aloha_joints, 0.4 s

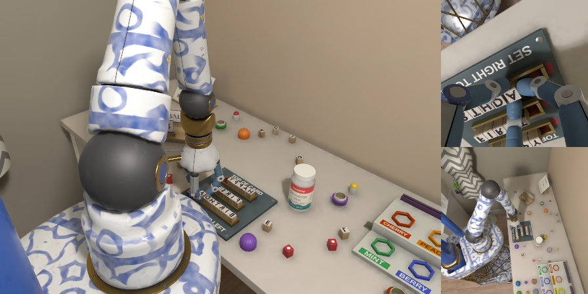R joints -13 33 -4 137 12 9 -12, 361 52 764, 0 0 -100, 98 18 0, 14, tips 0 -15 146, 11 6 144, -15 8 146. Torso joints 507. Base. Camera -235 -273 1361, 75 34 -56, 42 -91 0
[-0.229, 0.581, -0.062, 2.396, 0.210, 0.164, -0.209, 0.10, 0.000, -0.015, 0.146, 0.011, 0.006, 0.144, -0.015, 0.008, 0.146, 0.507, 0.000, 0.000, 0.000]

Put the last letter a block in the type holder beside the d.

[-0.229, 0.581, -0.062, 2.397, 0.210, 0.164, -0.208, 0.12, 0.000, -0.018, 0.146, 0.013, 0.007, 0.145, -0.017, 0.010, 0.147, 0.507, 0.000, 0.000, 0.000]
